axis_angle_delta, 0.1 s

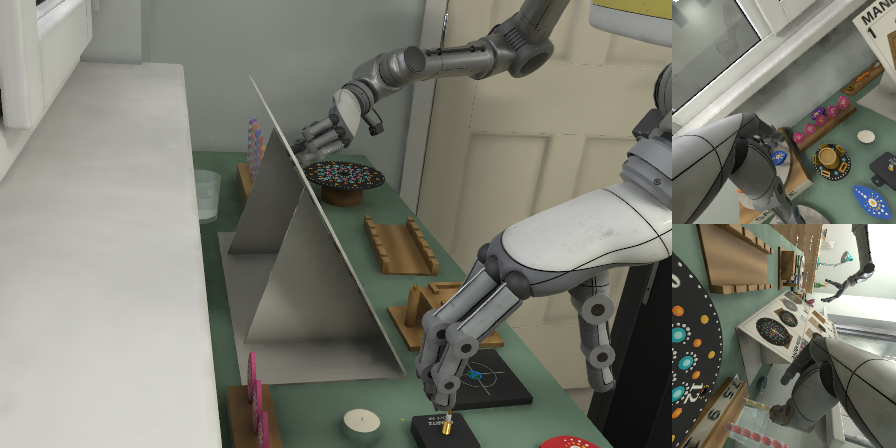R 509 -280 117, 85 7 -52, -7 100 2, 20, tips 14 26 134, 16 76 136, 7 48 78, -11 43 71. L 434 468 199, 0 0 -100, -100 0 0, 104, tips 9 10 133, 25 -112 135, 6 -113 135, -11 -113 131. Base. Camera 647 840 463, -18 -91 -38, -98 16 9

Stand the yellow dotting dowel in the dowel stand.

right position: -2.3 -0.1 2.7; rotation: 0.05 -0.97 0.24 0.2; gripper: 2.8; thumb: -0.1 -0.5 0.0; index: 0.0 0.6 0.0; middle: 0.0 0.0 0.1; ring: 0.0 0.0 -0.1
left position: 0.0 0.0 0.0; rotation: 0.24 -0.96 0.12 0.1
base: 0.0 0.0 0.0
